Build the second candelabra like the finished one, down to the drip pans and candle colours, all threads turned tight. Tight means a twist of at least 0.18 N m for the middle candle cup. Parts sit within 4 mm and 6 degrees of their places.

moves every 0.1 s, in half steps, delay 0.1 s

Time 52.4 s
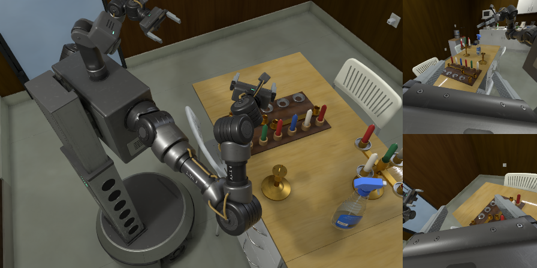C551 R534686457522530593595516472110e514712353 L456702554576512436435528429110e368744602

hold
R500496500 L500496500
R500486500e500486500 L500486500e500486500
R500472500e500472500 L500472500e498472499
R498460499e500460500 L500460500e498460499
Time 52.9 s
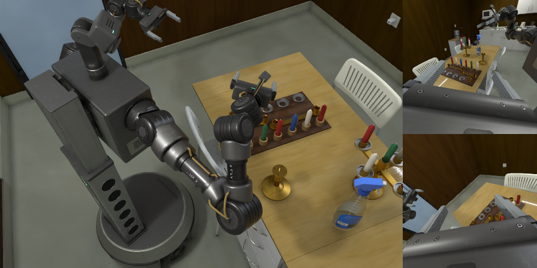C551 R534683457522530593595516472110e514711353 L456699554576512436435528429110e368743602

R498452499e502452501 L498452499e502454501
R500444500e504446502 L499444502e505448504
R500452500e502452501 L500452500e503452503
R500460500e500460500 L500460500e500460500
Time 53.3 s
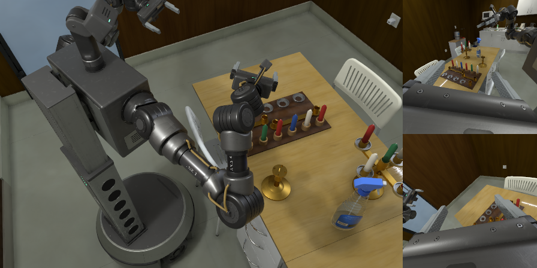C551 R534672457522530593595516472110e514701353 L456689555576512436435528429110e369733602

R500462500e500464500 L500464500e498464499
R500460500e500462500 L500460500e500462500
R500460500e500460500 L500460500e500460500
R500462500e500460500 L500460500e498460499
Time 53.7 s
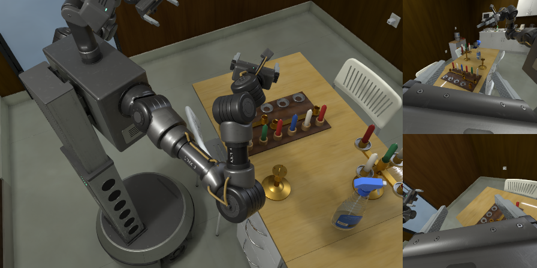C551 R534664457522530593595516472110e514692353 L456680554576512436435528429110e369724603

R500462500e500460500 L498462499e498460499
R500458500e500458500 L498458499e500460500
R500458500e500460500 L500460500e500460500
R500464500e498462499 L500464500e499462497
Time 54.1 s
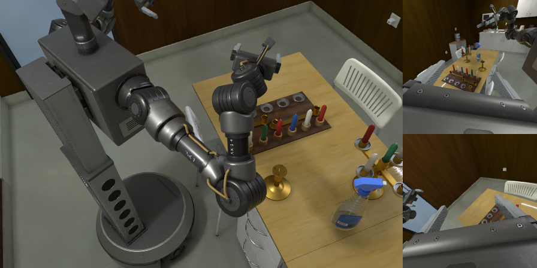C551 R534655457522530593595516472110e514683353 L456671554576512436435528429110e369716603

R500474500e495472498 L499474502e495470496
R498486499e496484498 L500484500e497484497
L500496500
hold
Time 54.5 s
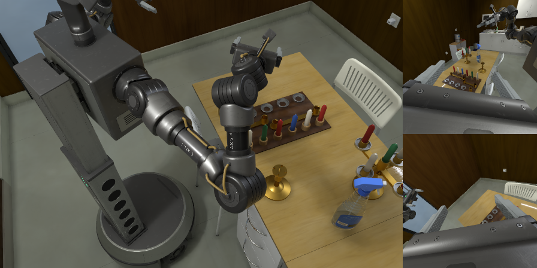C551 R533651457522530593595516472110e514677353 L455667554576512436435528429110e368709602

hold
hold
hold
B500500497
B500500491
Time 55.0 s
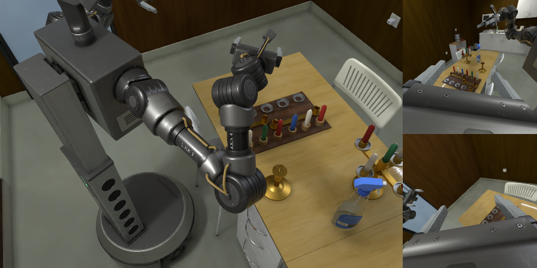C551 R534651457522530593595516472110e514677353 L456667555576512436435528429110e368710602

B500500483
B500500475
B500500468
L501498498 B500500460
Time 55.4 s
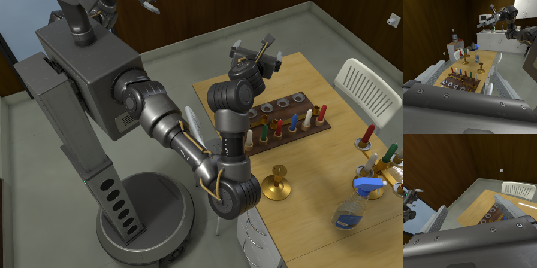C551 R533651451526530592593516468110e509677347 L460667552573512432432528432110e375710603

L501498498 B500500453
B500500447
R499500497 L501500498 B500500441
B500500436
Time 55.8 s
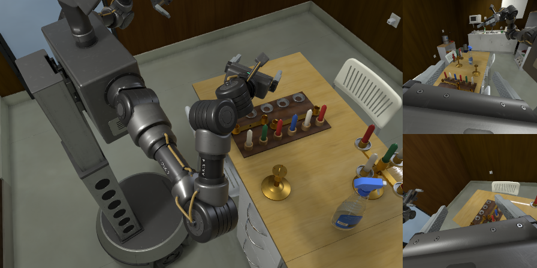C551 R531651431539530587588516455110e492677332 L472667541563512423423528442110e395709604

R499498497 B500500431
B500500427
B500500423
B500500421
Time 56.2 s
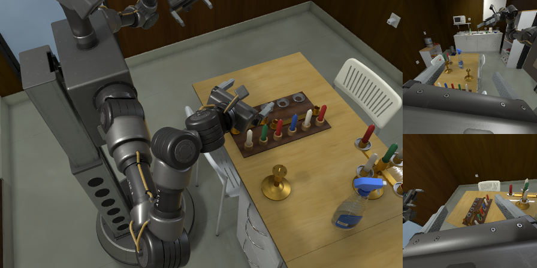C551 R522650403556530577577516438110e464677315 L488667523545512412413528459110e425709601

B500500420
B500500418
R498500499 B500500418
B500500417
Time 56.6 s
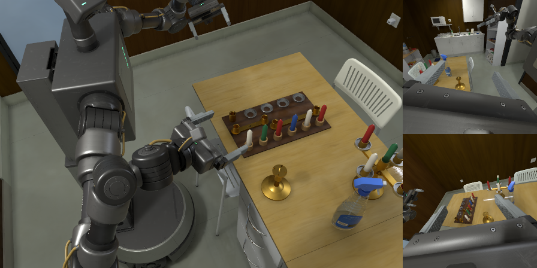C551 R505650373573530561560516421110e427677302 L501667498522512403406528482110e459709588

B500500418
B500500420
L500500500 B500500423
B500500428
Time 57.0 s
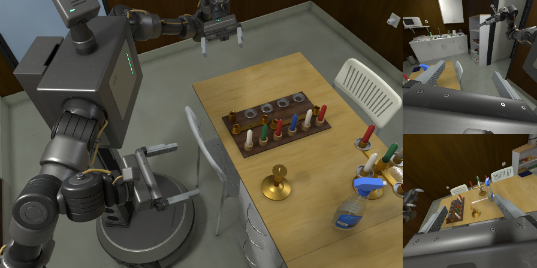C551 R480651348586530541538516409110e387677298 L508667470497512401404528506110e490709568

B500500430
B500500435
R502500501 B500500441
B500500447
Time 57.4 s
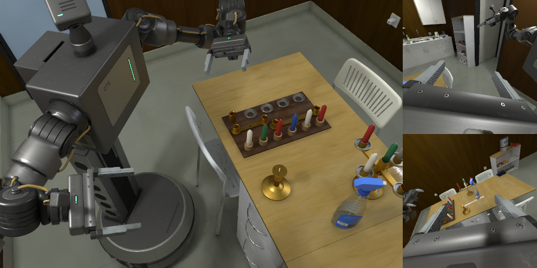C551 R455651332593530522518516403110e354677303 L508667446477512403408528526110e511710545

B500500454
B500500461
L501500503 B500500468
B500500476
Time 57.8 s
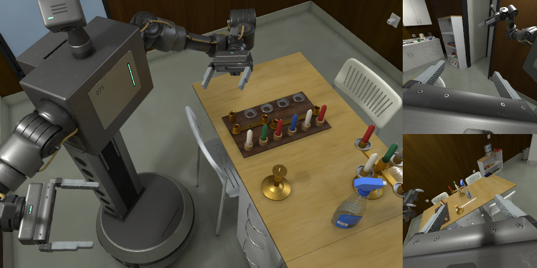C551 R436651325595530509504516401110e332677311 L505667429463512408412528539110e522709527

R504500502 L501500503 B500500484
L500500504 B500500491
hold
R501498503
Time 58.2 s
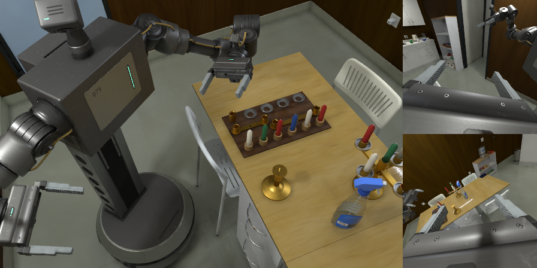C551 R429651322595530503498516401110e324677314 L503667423458512410415528544110e526710521

hold
hold
hold
hold
L502504496504500502500
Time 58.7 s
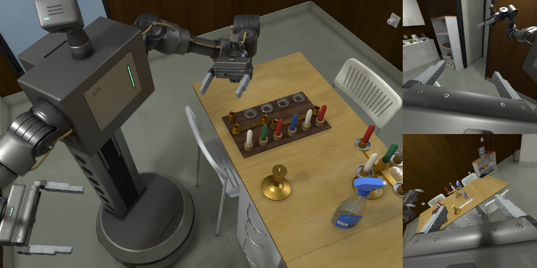C551 R429650323595530503498516401110e324677314 L503667424458512410415528544110e526710521

L503510493508498506500
L506516487514494508500e507484499
L509526480519492511500e510478502
L510534476527490514500e514470504
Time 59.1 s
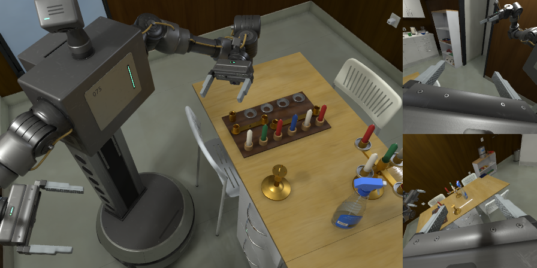C551 R430650323595530503498516401110e324677314 L504670422460517410412521543110e526708520

L516544474531486518500e514464502
L521552477535480520500e514462502
L529562478539476521500e516456503
L538570484543470521500e517448505
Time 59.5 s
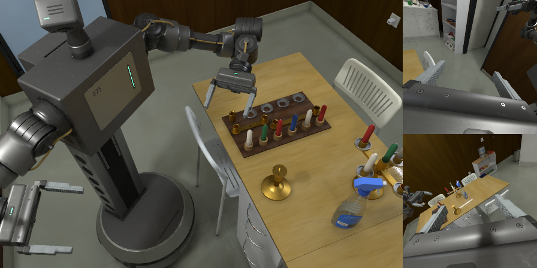C551 R429651323595530503498516401110e324677314 L508680416467533412406499535110e529701521

L547578492545464522500e515446505
L556584503546458520500e513446510
L566588514546450520500e512442507
L577586529545444517500e510438511
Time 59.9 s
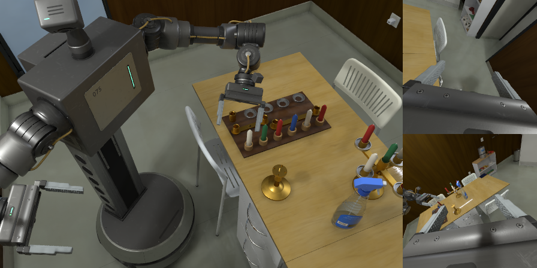C551 R429650323595530503498516401110e324677314 L518697415483558420403476503110e532690522

L587586545542440514500e507440518
L595582562538436508500e504442521
L599576578535432505500e502444516
L599566592531430503500e499446522
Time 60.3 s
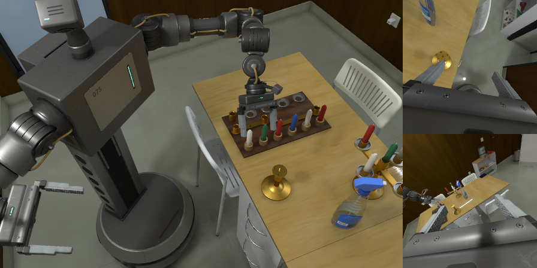C551 R429650323595530503498516401110e324677314 L538716425510579439416473452110e534678525

L602556606527428499500e497450523
L599544613522430494500e494450524
L593536622519432491500e493454521
L586524623516436488500e493462521
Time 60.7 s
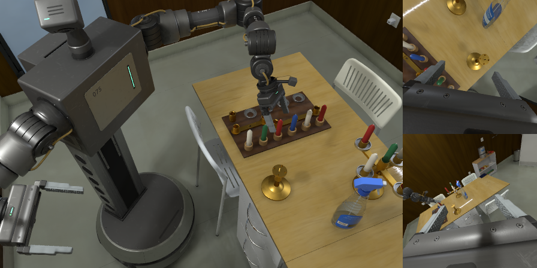C551 R429650323595530503498516401110e324677314 L559727449536587467453486413110e533667531

L576516625513440486500e491464520
L566506619509446484500e490466522
L555504614509452484500e490478522
L545496601507458484500e491474516
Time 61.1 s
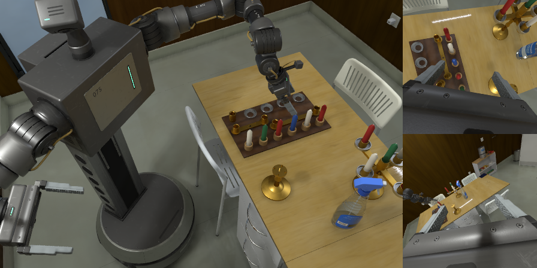C551 R429650323595530503498516401110e324677314 L575730475554584494493497400110e531659537

L535496590506464485500e492478514
L528494571504472486500e493484512
L520494555502478490500e496492509
L514498539502484495500e498498505
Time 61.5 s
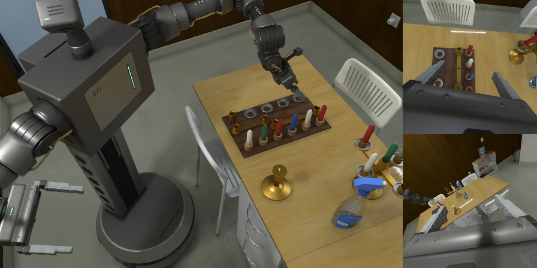C551 R429650323595530503498516401110e324677314 L583729493561578511518500402110e529655540

L506498520502492496500e499498502
L501500507e500498500
Le500498500
hold
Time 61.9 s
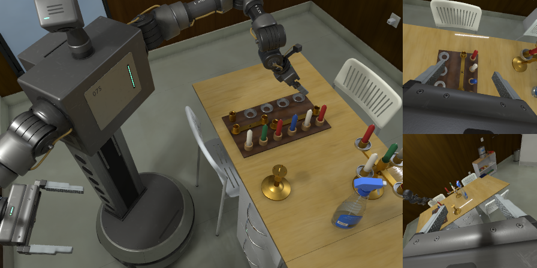C551 R430650323595530503498516401110e324677314 L584729497562577515523500403110e528654541

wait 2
L499500502500500500460
L501506507500500500460
L501518512500498500460e498502504
L501552512500498500460e503518499
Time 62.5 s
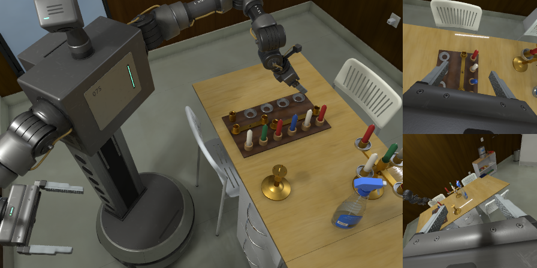C551 R429651323595530503498516401110e324677314 L584730498562577515524500403088e528655542

L502584510500500500462e506536496
L501604512500500500500
L500608509
L499600506500498500500
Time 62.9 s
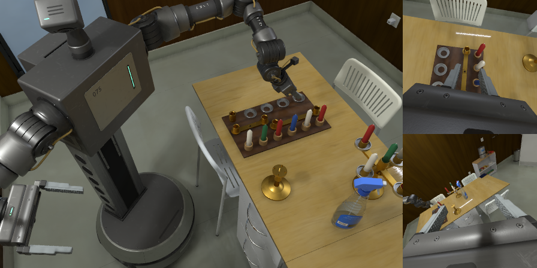C551 R430650323595530503498516401110e324677314 L584748500562577516524500403042e529661541

L499592506
L499576502
L499562502e504528486
L500534500
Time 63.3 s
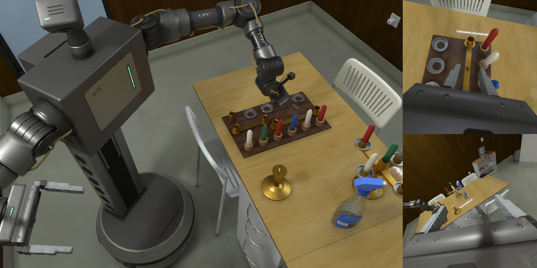C551 R429650323595530503498516401110e324677314 L584767501562577517525501403042e531672538

hold
hold
hold
L500500500
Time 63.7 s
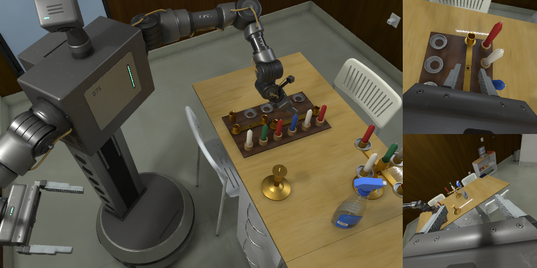C551 R429651323595530503498516401110e323677314 L584770501562577516525500403042e531674536

hold
L500516500
L500542500e497536497
L499562502e496550494
L499566502
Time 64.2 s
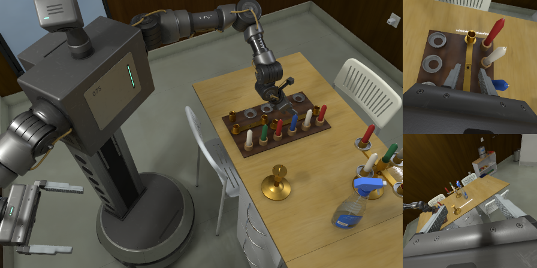C551 R429650323595530503498516401110e324677314 L584774501562577516525500403042e531677536

L500558500498500499500
L498548499
L498534499
L498520499
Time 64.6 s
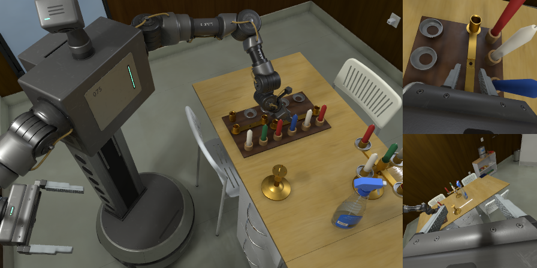C551 R430650323595530503498516401110e324677314 L585787501562577516525500403042e531686533

L498512499
hold
hold
L500500500500500500460
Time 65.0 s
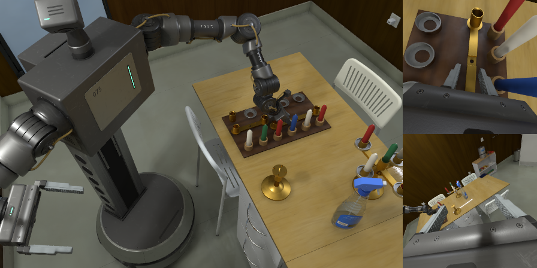C551 R430650323595530503498516401110e324677314 L584790501562577516525500403042e530688532

L500500500500500500460
L500500500500500500460
hold
L499500502500500500473
hold
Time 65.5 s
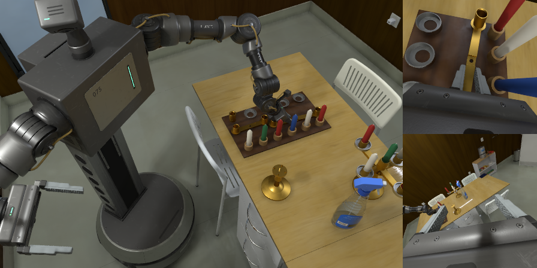C551 R429650323595530503498516401110e324677314 L584790501562577516525500403022e531688532

hold
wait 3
L500472500
L500442500
L504412500
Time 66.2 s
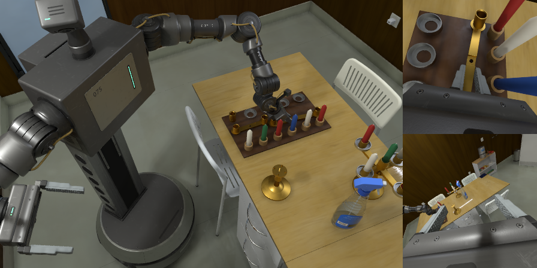C551 R430651323595530503498516401110e324677314 L584787501561577516525500403022e530687533

L499394497e499442526
L499382493
L499382488
L497388488
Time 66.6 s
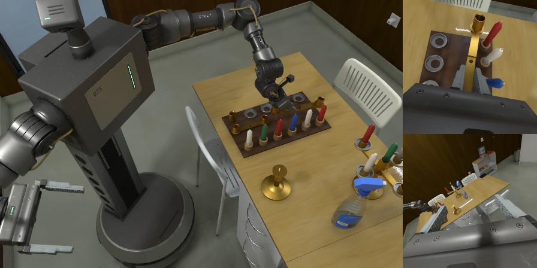C551 R430650323595530503498516401110e324677314 L584766500561578516525500403022e530676539

L495386481
L487392470e508442482
L480396456501498494500e514428454
L471418437e518416418
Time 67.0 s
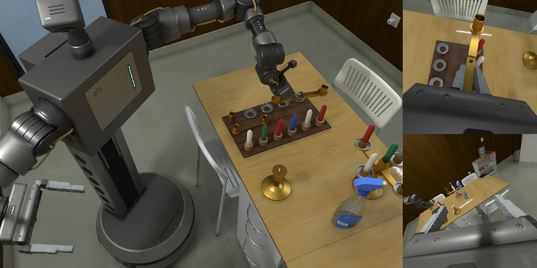C551 R430650323595530503498516401110e324677314 L581745496561578516526500403022e530665539

L463440420502500495500e517416392
L456472411502500495500e514434369
L454496406501500494500e507450355
L452510405501500494500e499468353
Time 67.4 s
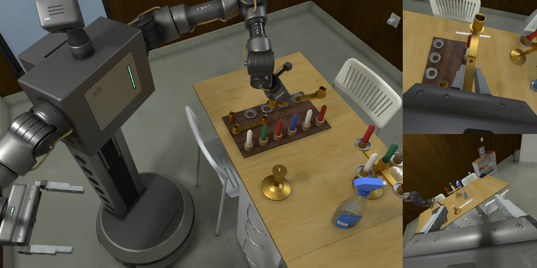C551 R430650323595530503498516401110e324677314 L573736479562576518527500404022e534649518

L453512407e488480353
L451514408502500496500e482492363
L451512408e472498370
L449514408500500496500e463504370
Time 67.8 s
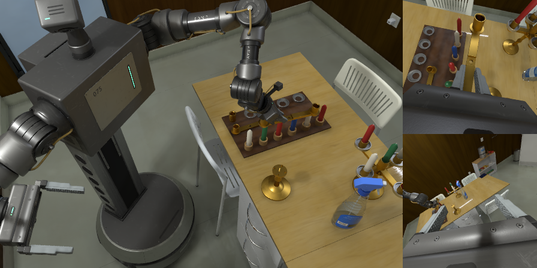C551 R430651323595530503498516401110e324677314 L563741459563575519528500404022e532644488

L453514409501500494500e457508379
L451516408e448510381
L453514409500500496500e445512393
L456512417500500496500e451520413
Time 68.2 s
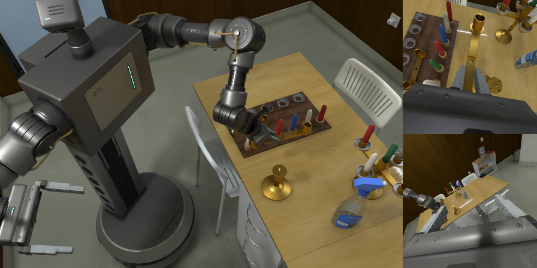C551 R430651323595530503498516401110e324677314 L553745439565574520529500404022e523646462

L460510428500500496500e455522428
L469512442
L475512456502500496500
L486506476
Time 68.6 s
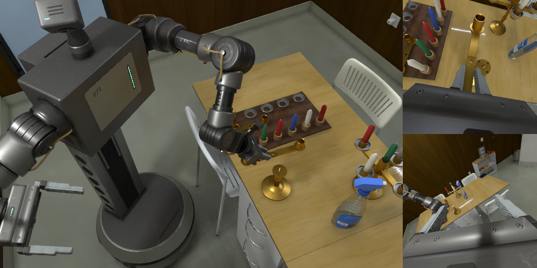C551 R430651322595530503498516401110e324677314 L545749424565573520530500405022e514651446

hold
hold
hold
hold
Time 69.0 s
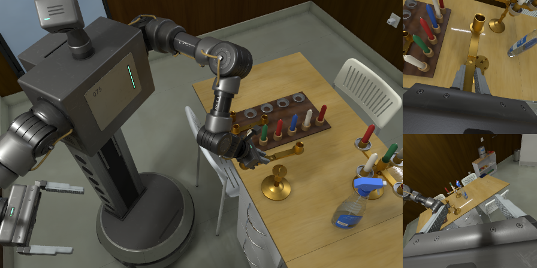C551 R430651323595530503498516401110e324677314 L544750422566573520530500405022e512653443

hold
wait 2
L497494501
L497492501
hold
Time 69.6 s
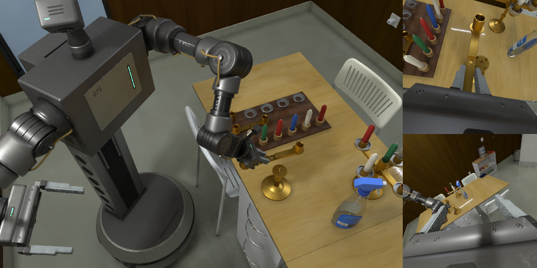C551 R430651323595530503498516401110e324677314 L544750423566573520530500405022e512653443

L498494499
hold
hold
L515498485501498494500
L530502467
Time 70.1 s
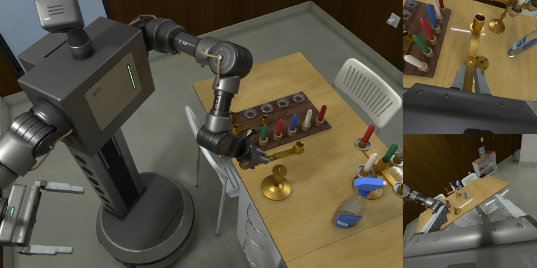C551 R430651322595530503498516401110e324677314 L544749422566573520530500405022e512653443

L531502465501500494500
L525502474502500495500
L516502483502500495500
L508502491
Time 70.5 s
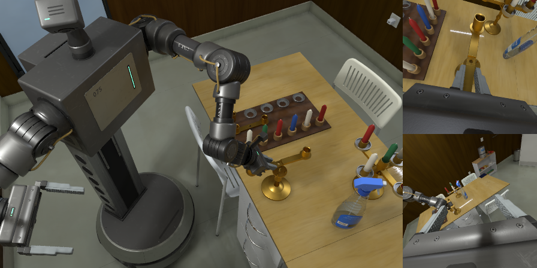C551 R430651322595530503498516401110e324677314 L550751416567571521530500405022e510657440

L502504496
L500506500
L500506500
L497506501
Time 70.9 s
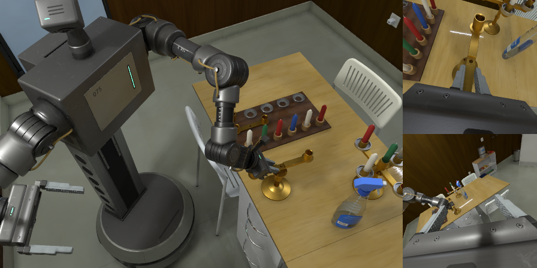C551 R430651323595530503498516401110e324677314 L551753415568570521530500405022e509660439

hold
hold
L500494500
hold
hold
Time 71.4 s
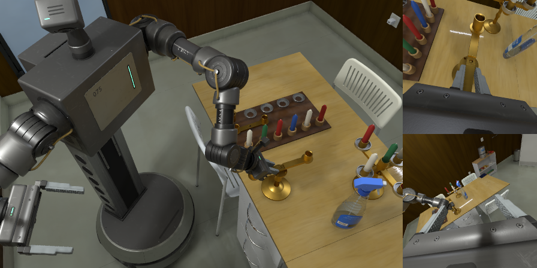C551 R430651323595530503498516401110e324677314 L552755415568570522531500405022e509661439

L497502501
L497510501
L498514499
L498512499
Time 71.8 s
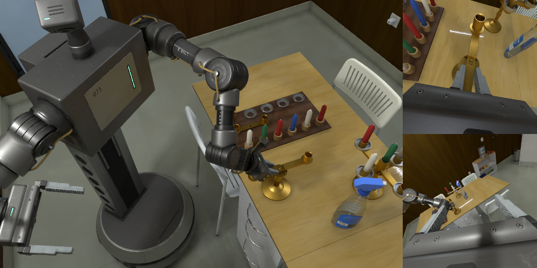C551 R430651323595530503498516401110e324677314 L551757415568570522531500405022e509662438

L498508499
L500508500498500499517
hold
hold
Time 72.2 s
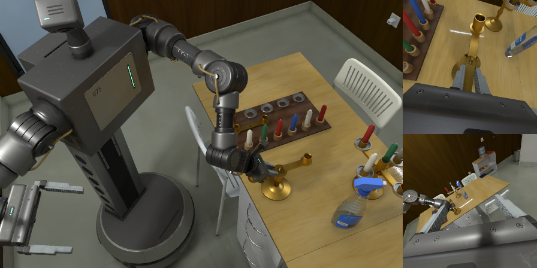C551 R429650323595530503498516401110e324677314 L552759415568570521531499405029e509665438

hold
hold
hold
L493476512499500502500
L482452525498500504500e512442518
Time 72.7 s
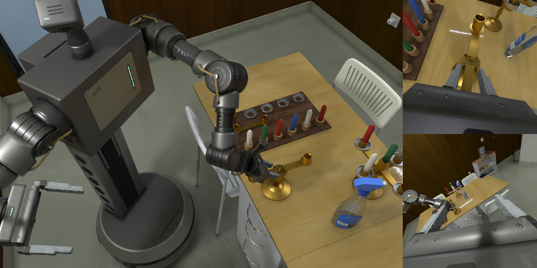C551 R429651323595530503498516401110e324677314 L551759415568570521531499405039e509665438

L469444545498500505500
L457450568499498508500
L450452579498498510500e515420541
L448452584497498512500e509414543
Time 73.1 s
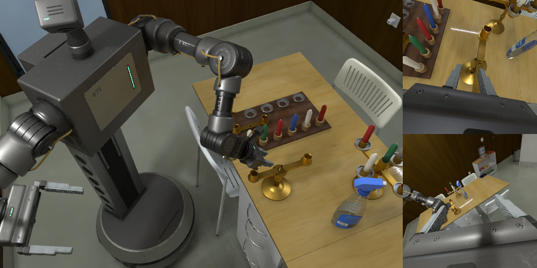C551 R429651323595530503498516401110e324677314 L545749424565573520531499405039e513652445

L447460590497498512500e515432550
L451470596497496512500
L461490603499496513500
L472508608499498513500
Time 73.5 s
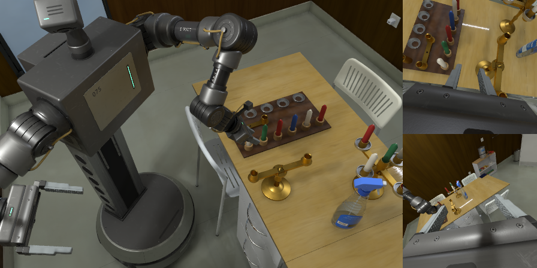C551 R429651322595530503498516401110e324677314 L534740442559579519532499405039e517637455

L484530606497498512500
L492544602497496512500
L499558596497496512500
L506566590497498512500
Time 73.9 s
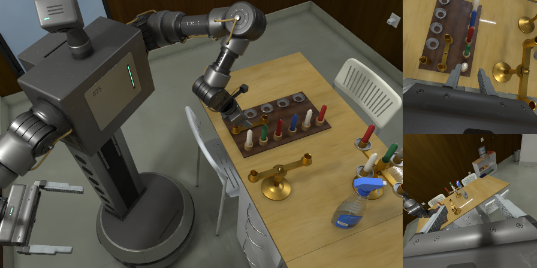C551 R429650323595530503499516401110e324677314 L530745465552584518533499406039e526640471

L510568587497500512500
L511568584497498512500e535568633
L508568576498498510500e525578638
L507566558497498507500e511582625
